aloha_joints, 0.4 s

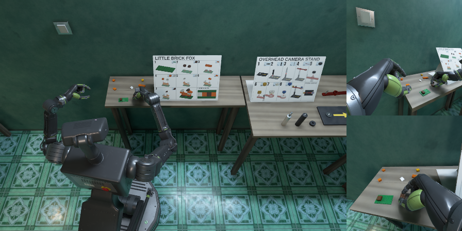R joints 47 13 -28 93 47 -72 49, 575 10 812, -6 70 -71, 100 8 0, 4, tips 15 34 124, 16 61 125, 7 44 65, -10 42 58, -21 41 52. L joints 20 37 21 132 67 -73 40, 450 241 950, 42 -69 -59, -87 -13 -47, 16, tips 15 -25 125, 15 -69 126, 6 -43 74, -10 -40 66, -21 -39 59. Torso joints 221. Base. Camera -354 -431 2108, 54 10 -84, 19 -98 0
[0.343, 0.647, 0.361, 2.307, 1.163, -1.277, 0.702, 0.17, 0.015, -0.025, 0.125, 0.015, -0.069, 0.126, 0.006, -0.043, 0.074, -0.010, -0.040, 0.066, -0.021, -0.039, 0.059, 0.812, 0.224, -0.491, 1.622, 0.814, -1.262, 0.850, 0.04, 0.015, 0.034, 0.124, 0.016, 0.061, 0.125, 0.007, 0.044, 0.065, -0.010, 0.042, 0.058, -0.021, 0.041, 0.052, 0.221, 0.000, 0.000, 0.000]

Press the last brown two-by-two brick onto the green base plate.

[0.352, 0.466, 0.066, 2.248, 0.771, -1.148, 0.715, 0.17, 0.015, -0.025, 0.125, 0.015, -0.069, 0.126, 0.006, -0.043, 0.074, -0.010, -0.041, 0.066, -0.021, -0.040, 0.059, 0.899, 0.214, -0.569, 1.526, 0.960, -1.213, 0.741, 0.00, 0.016, 0.039, 0.123, 0.016, 0.057, 0.124, 0.007, 0.045, 0.065, -0.010, 0.042, 0.057, -0.021, 0.041, 0.052, 0.221, 0.000, 0.000, 0.000]
